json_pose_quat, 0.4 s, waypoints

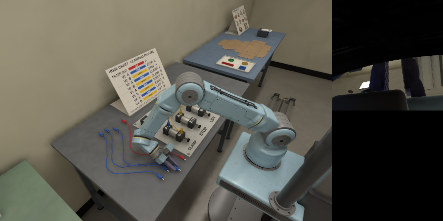R 361 292 20, -84 -8 -53, 9 -100 0, 14. Base. Camera 111 682 747, 46 -61 -64, -81 -59 -1
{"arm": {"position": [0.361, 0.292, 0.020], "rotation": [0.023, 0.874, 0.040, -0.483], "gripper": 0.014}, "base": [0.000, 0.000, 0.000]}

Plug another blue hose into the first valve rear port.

{"arm": {"position": [0.373, 0.293, 0.147], "rotation": [-0.011, 0.916, -0.005, -0.401], "gripper": 0.000}}
